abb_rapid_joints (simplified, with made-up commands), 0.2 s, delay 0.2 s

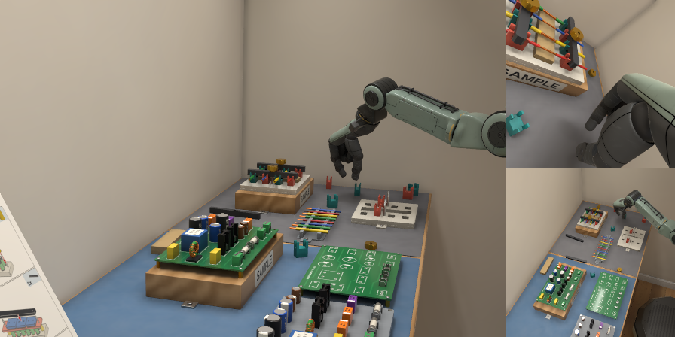R joints 27 15 91 -15 -69 2, 594 -313 930, -12 -19 -97, 84 -54 1, 11, tips 19 35 149, 21 77 150, 8 52 90, -14 48 80. Torso joints 770. Base. Camera 300 1483 1320, 29 -93 -21, -95 -31 2
MoveAbsJ [26.9,14.9,90.8,-15.1,-69.3,2.3], v10, fine, tool0;
g_MoveTo 11.0;
Set_thumb [19.5,34.7,148.7];
Set_index [20.8,77.3,149.9];
Set_middle [8.1,52.3,89.8];
Set_ring [-13.6,48.4,79.7];
Set_torso [769.8];
Set_base [0.0,0.0,0.0];

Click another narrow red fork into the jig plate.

MoveAbsJ [32.7,21.6,80.3,-3.4,-61.6,-22.5], v300, fine, tool0;
g_MoveTo 10.7;
Set_thumb [19.2,35.0,148.3];
Set_index [19.9,77.3,149.6];
Set_middle [8.1,52.2,89.9];
Set_ring [-13.6,48.3,79.8];
Set_base [0.1,0.0,0.0];
